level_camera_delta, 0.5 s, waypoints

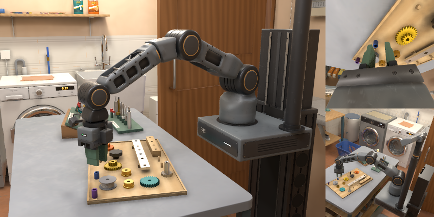R -192 375 908, 0 100 0, 47 0 89, 27. Base. Camera 439, 0 24 97, 100 0 0

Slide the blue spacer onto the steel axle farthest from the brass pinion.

R499512487500501500500 B500500500
